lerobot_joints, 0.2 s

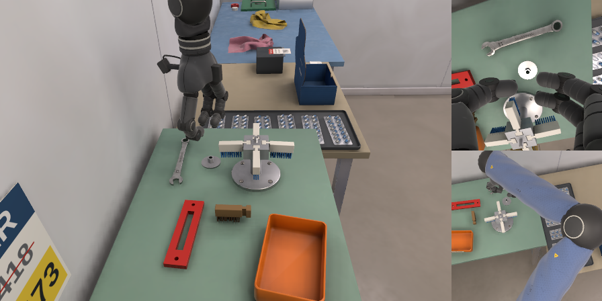R joints -21 132 5 103 -60 33 -108, 655 -629 974, -1 0 -100, -64 -76 0, 24, tips 0 -24 159, 15 22 160, -15 22 160. Torso joints 540. Base. Camera 767 -34 1360, -21 -78 -59, -96 29 -5
{"j1.pos": -20.6, "j2.pos": 131.8, "j3.pos": 4.8, "j4.pos": 103.5, "j5.pos": -59.6, "j6.pos": 32.6, "j7.pos": -107.6, "grip.pos": 16, "thumb_x.pos": 0.0, "thumb_y.pos": -23.9, "thumb_z.pos": 158.5, "index_x.pos": 15.2, "index_y.pos": 22.2, "index_z.pos": 159.8, "middle_x.pos": -15.2, "middle_y.pos": 22.3, "middle_z.pos": 159.6, "t1.pos": 540.1, "forward.pos": 0.0, "left.pos": 0.0, "turn_left.pos": 0.0}

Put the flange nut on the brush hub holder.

{"j1.pos": -23.4, "j2.pos": 130.0, "j3.pos": 4.8, "j4.pos": 104.4, "j5.pos": -56.9, "j6.pos": 28.5, "j7.pos": -106.1, "grip.pos": 16, "thumb_x.pos": 0.0, "thumb_y.pos": -23.8, "thumb_z.pos": 158.6, "index_x.pos": 15.2, "index_y.pos": 22.3, "index_z.pos": 159.7, "middle_x.pos": -15.2, "middle_y.pos": 22.7, "middle_z.pos": 159.5, "t1.pos": 540.2, "forward.pos": 0.1, "left.pos": 0.1, "turn_left.pos": 0.0}
